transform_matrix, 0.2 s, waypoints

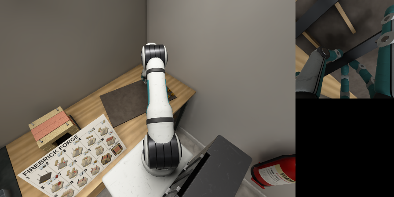R 562 -436 81, 0 0 -100, 25 97 0, 22, tips 0 -19 146, 105 -34 136, 10 16 146, -11 15 146, -106 -35 135. Base. Camera -4 131 900, 43 -43 -80, -70 -71 0
matrix: -0.969 0.248 0.001 0.562 0.248 0.969 -0.002 -0.436 -0.002 -0.002 -1.000 0.081; gripper: 0.022; thumb: 0.000 -0.019 0.146; index: 0.105 -0.034 0.136; middle: 0.010 0.016 0.146; ring: -0.011 0.015 0.146; little: -0.106 -0.035 0.135
base: 0.000 0.000 0.000

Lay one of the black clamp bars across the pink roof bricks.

matrix: -0.973 0.231 0.000 0.569 0.231 0.973 -0.002 -0.381 -0.001 -0.002 -1.000 0.093; gripper: 0.007; thumb: 0.000 -0.006 0.139; index: 0.107 -0.035 0.135; middle: 0.004 0.005 0.140; ring: -0.006 0.005 0.140; little: -0.108 -0.035 0.134
